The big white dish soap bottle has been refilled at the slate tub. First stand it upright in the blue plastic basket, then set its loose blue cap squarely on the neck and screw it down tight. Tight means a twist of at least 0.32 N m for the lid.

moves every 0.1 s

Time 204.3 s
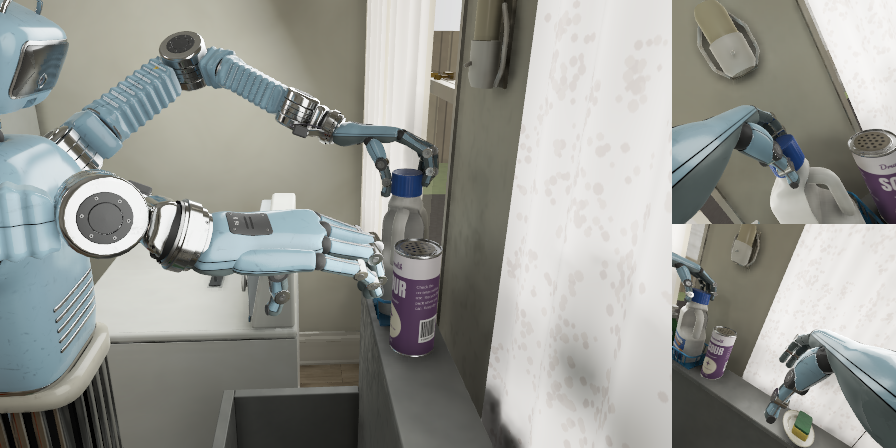C520 R495569380516593532594476523086t517538627i525641627m506641628r489641622l472644606e386535323 L533567482528593476405531510056t516447628i525375628m506374627r489379623l472376606e423518537

L500500501500499500500t501485499i499513499m500509499r500502500l500502500
Le500496497
L500500500
Lt500487499
hold
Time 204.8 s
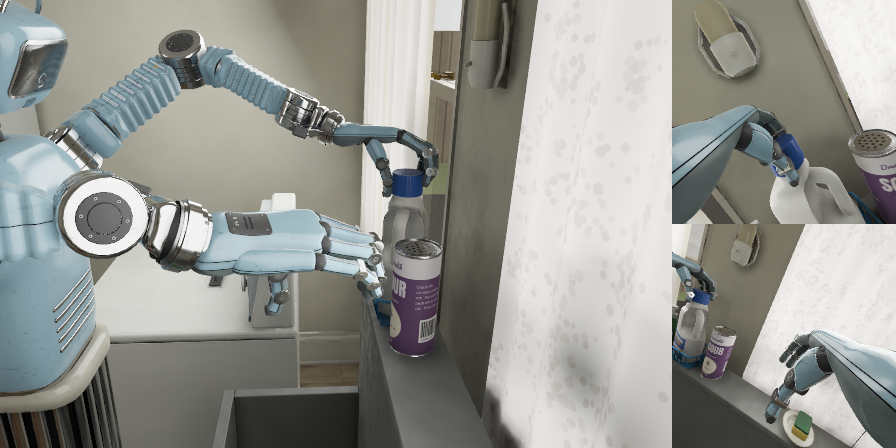C520 R495569380516593532594476523086t517538627i525641627m506641628r489641622l472644606e386535323 L533567482528593477405531509055t516446628i525375628m506374627r489380623l472378606e423517537

hold
Lt500489499i499511499m500508499
Lt500496500i500504500m500503500
Lt500501500i500499500m500499500r500499500l500499500
Lt500503500i500497500m500497500r500497500l500497500
Lt500504500i500495500m500495500r500494500l500494500
Lt500507500i500493500m500494500r500487500l501489500
Lt500507500
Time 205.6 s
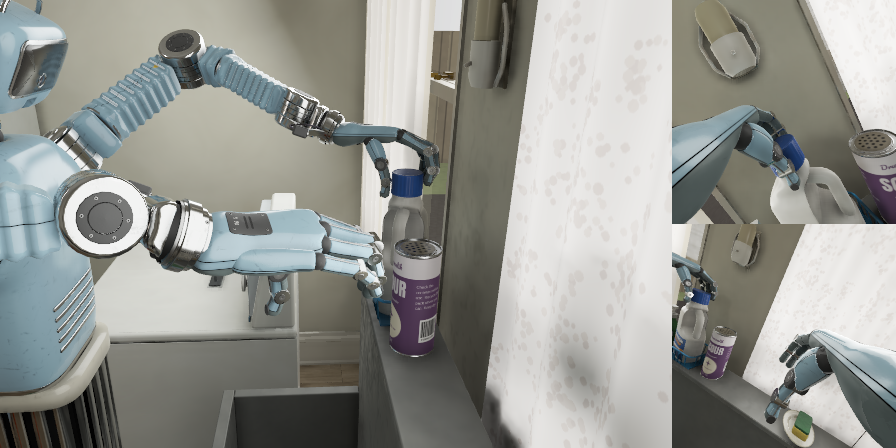C520 R495569380516593532594476523086t517538627i525641627m506641628r489641622l472644606e386535323 L533567482528593477405531509066t516452628i525369628m506368628r489373623l472371606e423517537

Li500497500m500498500
Lt500501500l500496500
hold
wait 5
Lt500497500i500505500m500505500r500505500l500505500
hold
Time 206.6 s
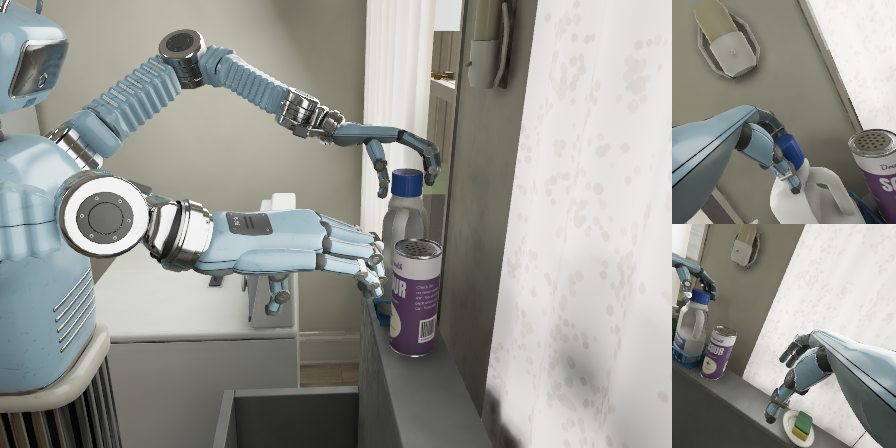C520 R495569380516593532594476523086t517538627i525641627m506641628r489641622l472644606e386535323 L533567482528593477405531509069t516454628i525369628m506369627r489369623l473366606e423517537

Li500505500m500505500r500505500l500505500
Lt500497500i500505500m500505500r500505500l500505500
Lt500497500i500505500m500505500r500505500l500505500
Lt500497500i500505500m500505500r500505500l500505500
Lt500500499i500501500m500501500r500504500l500504500
L499500500t500494500i499505500m500502499
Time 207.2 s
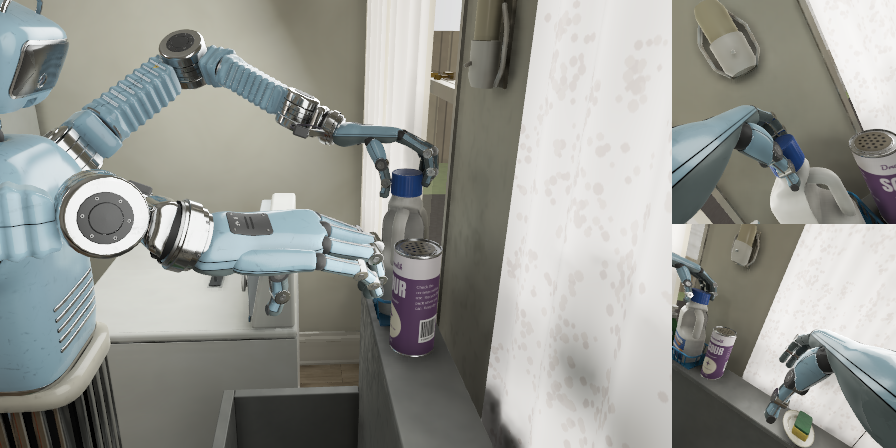C520 R496569380516593532594476523086t517538627i525641627m506641628r489641622l472644606e386535323 L533567482528593477405531509060t516451628i525375628m506374627r489378623l473376606e423517537

Lt501487500i499509499m500504499
Lt501484500i499511499m500506499
L500500500t501484500i499513499m500509499r500502500l500501500
Li499514499m500510499r500503500l500503500
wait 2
Lt500493500i499508500m500505500
Lt500499500i500501500m500501500r500499500l500499500
Lt500502500i500498500m500498500r500497500l500497500
Lt500504500i500496500m500496500r500495500l500494500
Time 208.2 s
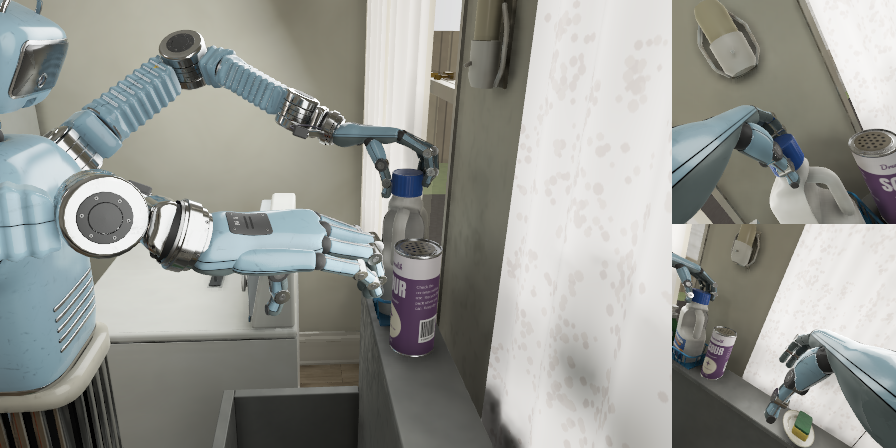C520 R495569380516593532594476523086t517538627i525641627m506641628r489641622l472644606e386535323 L533567482528593477405531509059t516449629i525374628m506373627r489379623l472377606e423517537

Lt500506500i500492500m500493500r500488500l500490500
Lt500508499i499492500m500494500r500488500l501492500
Lt500506499i500495500l500494500
Lt500502499i500499500m500499500l500494500
L499500500
hold
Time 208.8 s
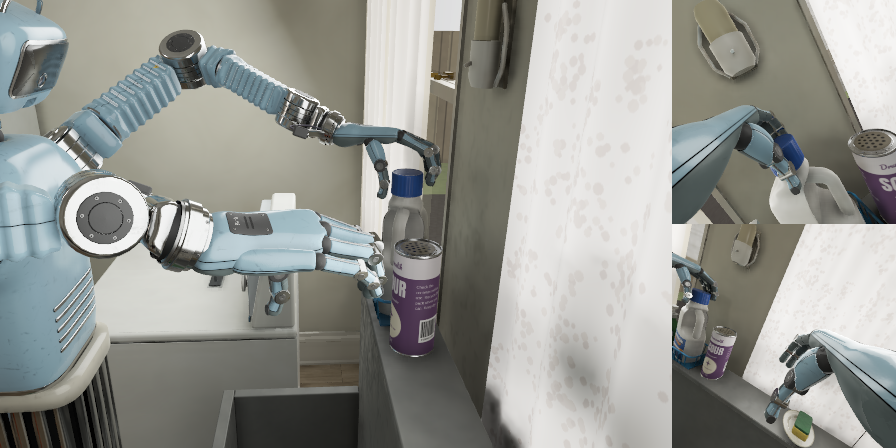C520 R495569380516593532594476523086t517538627i525641627m506641628r489641622l472644606e386535323 L533567482528593477405531509073t516456628i525366628m506366627r489366623l472363606e423517537

hold
Lt500495500i500504500m500505500r500504500l500504500
Lr500505500
Lt500495500i500505500m500505500l500504500
Lt500499500i500505500m500505500r500505500l500504500
Lt500501500i500505500m500505500r500505500l500504500
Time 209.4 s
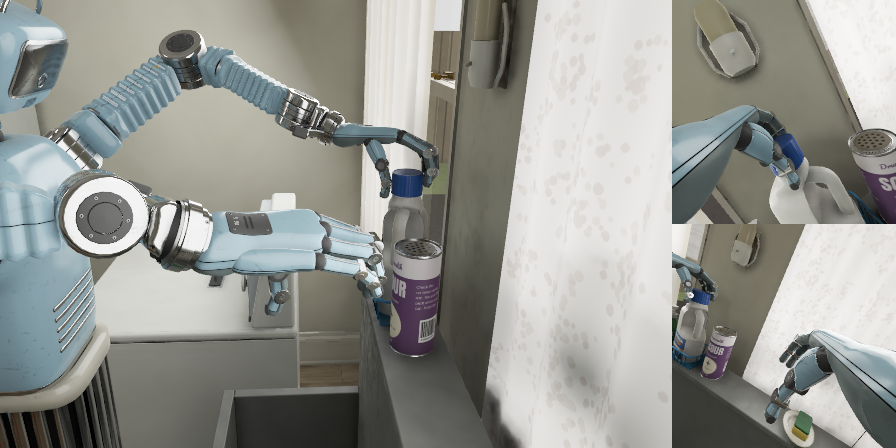C520 R495569380516593532594476523086t517538627i525641627m506641628r489641622l472644606e386535323 L532567482528593477405531509061t516451628i525373628m506373627r489373623l472369606e423517537

Li500505500m501500500r500505500l500504500
Li500505500m500499500r500505500l500504500
Lt500494501i499502500m500502500l500505500
Lt500487501i499506500m500505500
Lt501481499i499510499m500507499
Lt501485499i499511499
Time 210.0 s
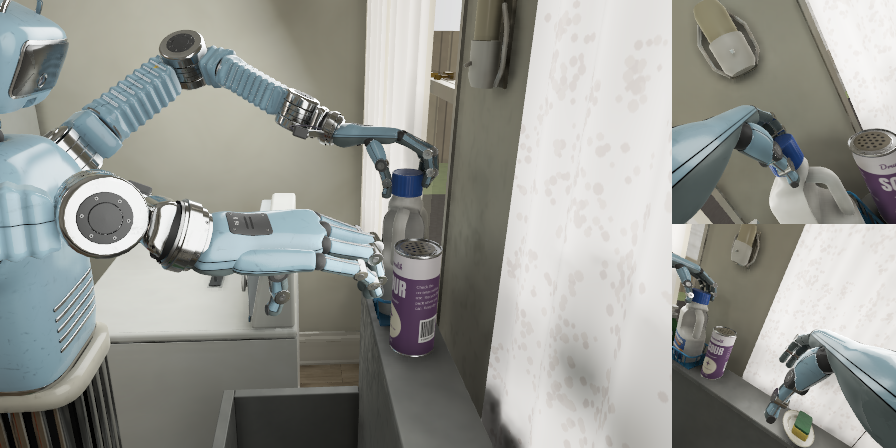C520 R495569380516593532594476523086t517538627i525641627m506641628r489641622l472644606e386535323 L533567482528593477405531509055t516446629i525375628m506374628r489379623l472376606e423517537

Lt501486499i499512499m500508499r500501500l500501500
L500500501i499513499m500509499
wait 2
Lt500493500i499507500m500505500
Lt500499500i500501500m500501500
Lt500502500i500498500m500498500r500498500l500498500
Lt500504500i500496500m500496500r500495500l500495500
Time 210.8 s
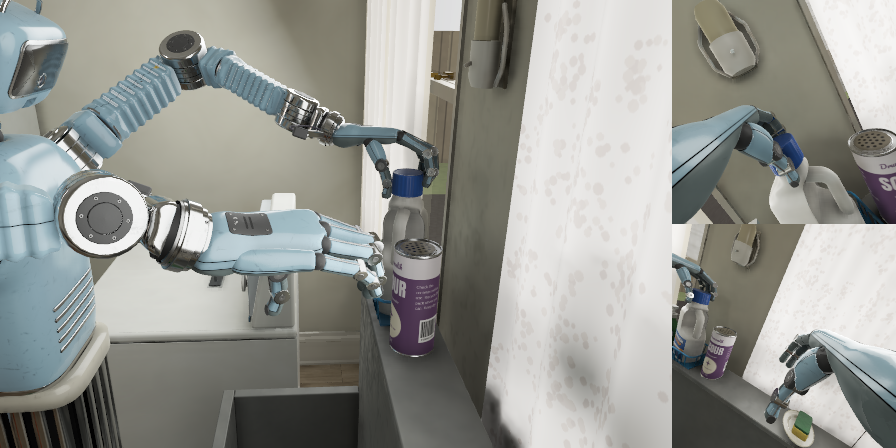C520 R495569380516593532594476523086t517538627i525641627m506641628r489641622l472644606e386535323 L533567482528593477405531509059t516447629i525373628m506371628r489378623l472376606e423518537

L500500500t500507500i500493500m500493500r500488500l500490500
Lt500508499i500493500r500489500
Lt500507499i500496500m500498500l500494500
L500500500500501500500t500503499l500496500
Li500501500
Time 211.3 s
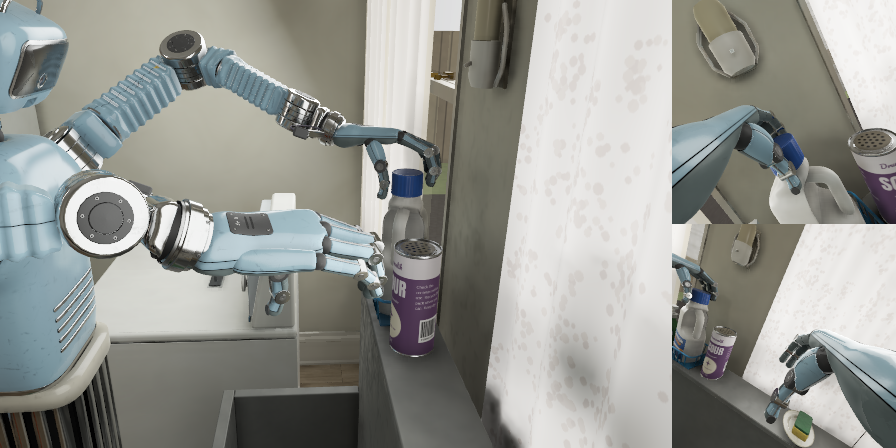C520 R496569380516593532594476523086t517538627i525641627m506641628r489641622l472644606e386535323 L533568482528593476405531509073t516456628i525366628m507366628r489366623l472364607e423517537

Lt500499500
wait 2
L499500500t500495500i500505500m500505500r500505500l500504500
hold
Lt500495500i500505500m500505500l500504500
Lt500499500i500505500m500505500r500505500l500504499
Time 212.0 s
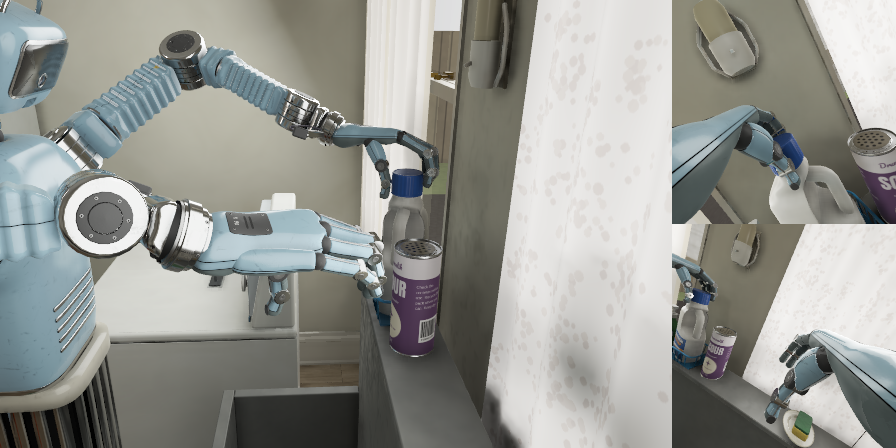C520 R495569380516593532594476523086t517538627i525641627m506641628r489641622l472644606e386535323 L532568482528593476405531509062t516450628i525372628m506372628r489371623l472368607e423517537

Lt500501500i500505500m500505500l500504500
Li499500500m500500499r500505500l500505500
Lt500493500i499502500m500500499l500504500
Lt500486500i499506500m500502499
Lt500481500i500511500m500506500
Lm500507500
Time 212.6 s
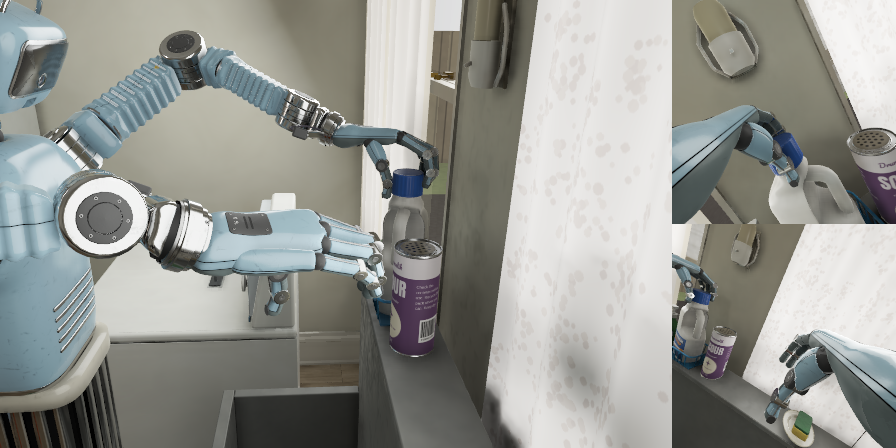C520 R495569380516593532594476523086t517538627i525641627m506641628r489641622l472644606e386535323 L532568482528593476405531510056t516445628i525374628m506372627r489377623l472375606e423518537

Lt501485499i499514499m500509499r500502500l500502500
Lm500510499
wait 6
Lt500493500i499508500m500505500
Lt500499500i500501500m500501500
Lt500502500i500498500m500498500r500498500l500498500
L500499501t500503500i500496500m500496500r500495500l500495500
Lt500508500i500494500m500493500r500488500l500490500
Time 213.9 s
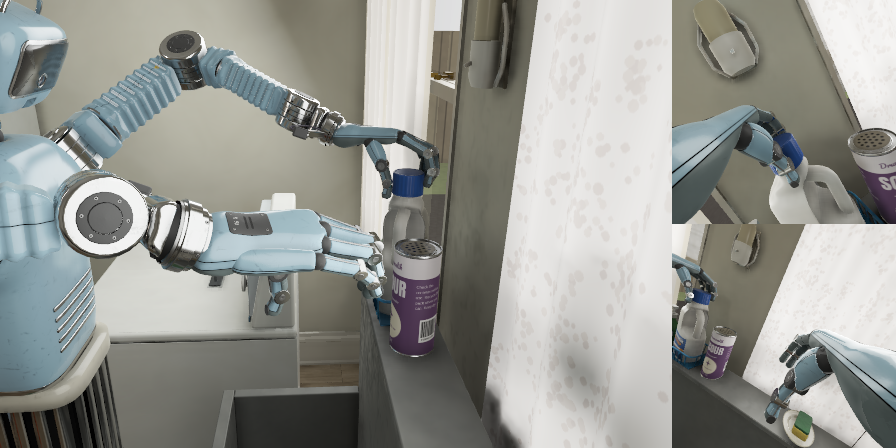C520 R495569380516593532594476523086t517538627i525641627m506641628r489641622l472644606e386535323 L533567482528593476405531509061t516448629i525371628m507369627r489375623l472373606e423518537

Lt500509500i500494500l501492500
Lt500509499i500497500m500498500l501494500
Lt500504499m500501500l500496500
L499500500t500500499
hold
hold
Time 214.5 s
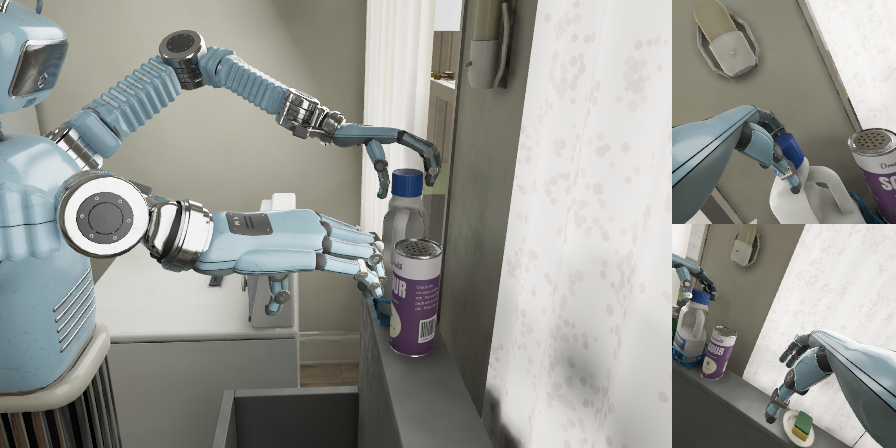C520 R495569380516593532594476523086t517538627i525641627m506641628r489641622l472644606e386535323 L533567482528593476405531509072t516455628i525366628m507366627r489366623l472363606e423517537

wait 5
L500501500
hold
L499500500
hold
Lt500495500i500504500m500505500r500505500l500505500
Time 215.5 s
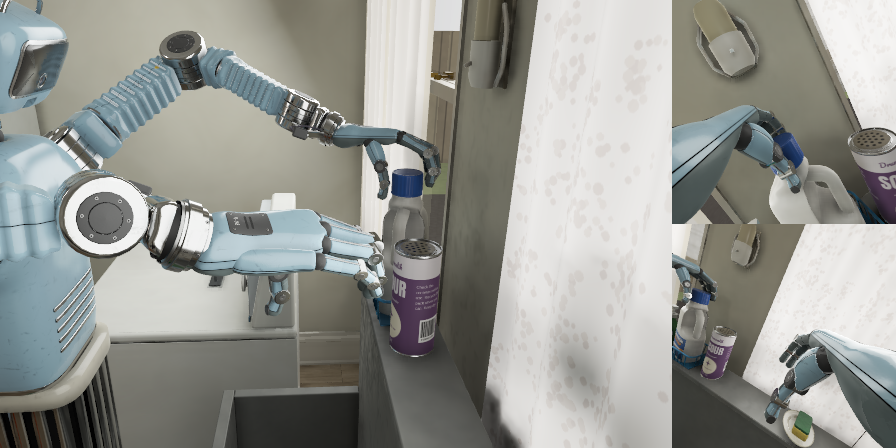C520 R495569380516593532594476523086t517538627i525641627m506641628r489641622l472644606e386535323 L532568482528593476405531509071t516454628i525367628m507366627r489367623l472363606e423518537

hold
Lt500495500i500504500m500505500l500505500
Lt500495500i500505500m500505500r500505500l500505500
Lt500501500m500505500l500505500
Lt500501500i500505500m500499500r500505500l500505500
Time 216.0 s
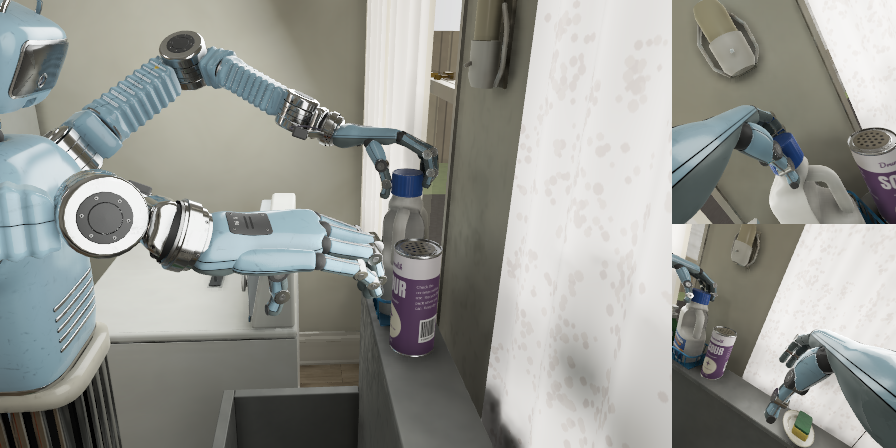C520 R495569380516593532594476523086t517538627i525641627m506641628r489641622l472644606e386535323 L532568482528593476405531509060t516450628i525373628m506373628r489375623l472373606e423518537

Lt500494500i500502500m500501500l500502500
L500500500t500486500i499506500m500503499
Lt500480499i499510499m500507499
Lt500484499
Lt501485499i499513499m500509499r499502500l500502500
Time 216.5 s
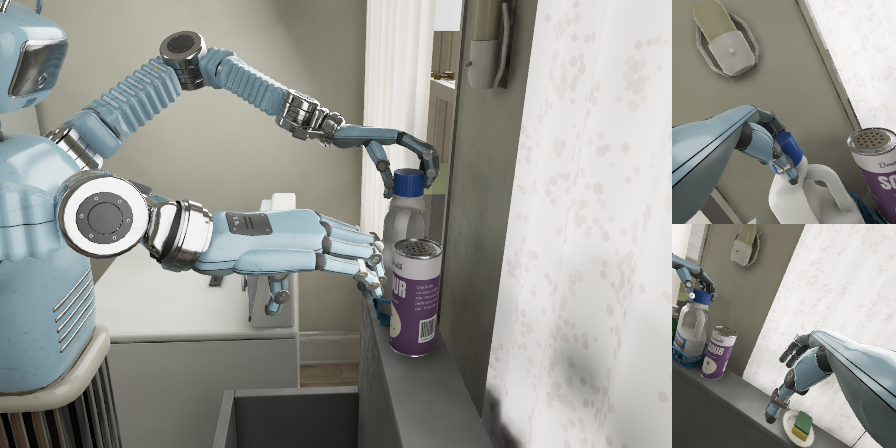C520 R495569380516593532594476523086t517538627i525641627m506641628r489641622l472644606e386535323 L533568482528593477405531509055t516443628i525373627m506371627r489377623l472374606e423518537

Lm500510499
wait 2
Lt500493500i499508500m500505500
Lt500499500i500501500m500501500
Lt500502500i500498500m500498500r500498500l500498500
Lt500503500i500496500m500496500r500495500l500495500
Lt500509500i500493500m500493500r500488500l501492500
L500500500t500511500i500493500m500494500
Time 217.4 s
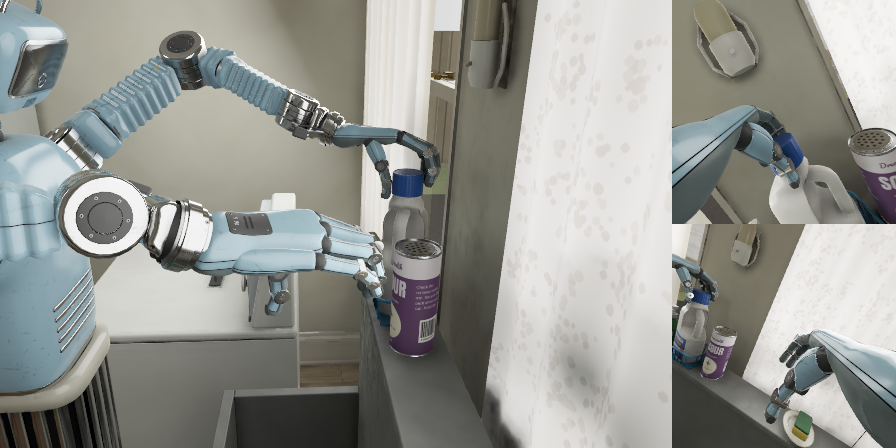C520 R495569380516593532594476523086t517538627i525641627m506641628r489641622l472644606e386535323 L533568482528593476405531509068t516450629i525367628m506366628r488370623l473369606e423518537

Lt500510499i500498500m500499500l500494500
Lt500504499m500502500l500495500
Li500502500
Lt500498500
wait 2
Lt500495500i500505500m500505500r501505500l500504500
hold
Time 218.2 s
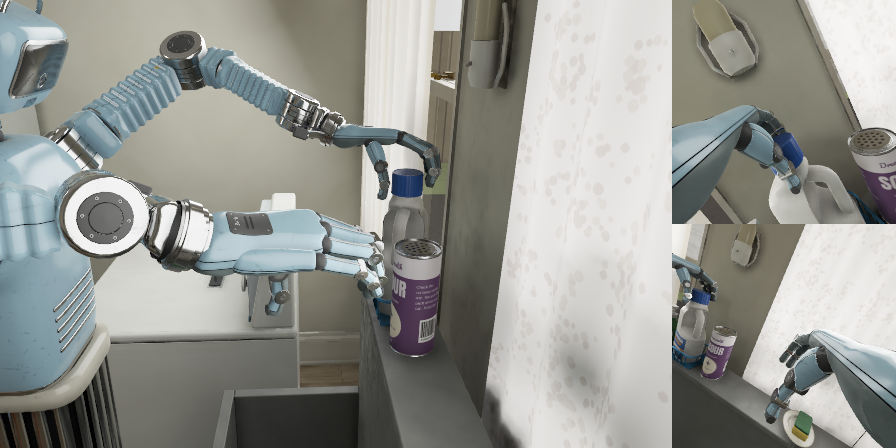C520 R496569380516593532594476523086t517538627i525641627m506641628r489641622l472644606e386535323 L533568482528593476405531509071t516455628i525368628m506368628r488367623l473365606e423518537

Lt500495500i500505500m500505500r500505500l500504500
Lt500495500i500505500m500505500r500505500l500504500
Lt499500500i500505500m500505500r500505500l500504500
Lt500501500i500505500m500500499r500505500l500504500
Lt500494500i500503500m500501499l500504500
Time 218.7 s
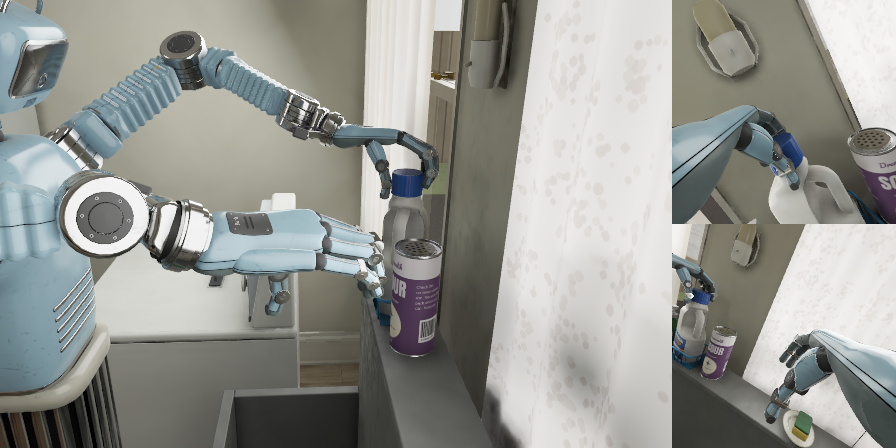C520 R496569380516593532594476523086t517538627i525641627m506641628r489641622l472644606e386535323 L533568482528593476405531509061t516451628i525375628m506373627r489376623l473372606e423518537

Lt501486500i499506500m500503500
Lt501481500i499510500m500506500
Lm500507500l500501500
Lt500485499i499513499m500509499r500502500l500502500
Li499514499m500510499
